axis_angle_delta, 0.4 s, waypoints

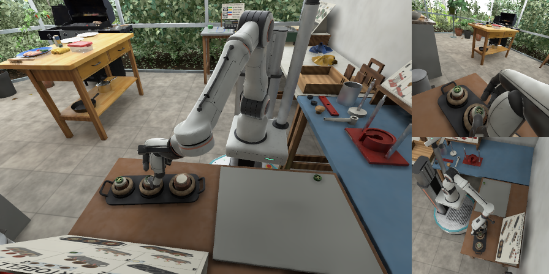R 533 -319 69, 28 -32 -90, -75 -67 1, 21, tips 24 37 155, 24 97 156, 9 62 106, -14 57 93, -30 56 85. Camera 890 -6 580, -75 -22 -63, -25 97 -3

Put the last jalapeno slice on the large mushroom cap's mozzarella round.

position: -1.6 5.5 3.9; rotation: 0.01 0.01 1.00 6.3; gripper: 2.1; thumb: 0.0 0.0 0.0; index: -0.1 0.0 0.0; middle: 0.0 0.0 0.0; ring: 0.0 0.0 0.0; little: 0.0 0.0 0.0
